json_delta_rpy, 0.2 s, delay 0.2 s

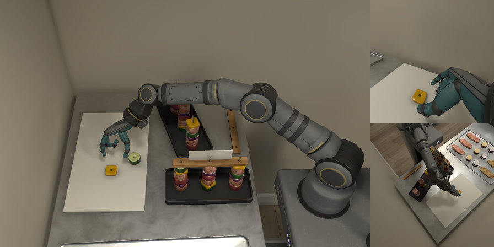R 672 -141 72, 6 50 -86, 99 -14 -1, 34, tips 13 7 104, 13 71 105, 6 36 62. Base. Camera 492 614 1055, -3 -66 -75, -100 3 1

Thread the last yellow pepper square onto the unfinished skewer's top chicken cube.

{"arm": {"position": {"x": -0.6, "y": -0.4, "z": 0.7}, "rotation": {"roll": 0.1, "pitch": 0.2, "yaw": 0.1}, "grip": 0.43}}
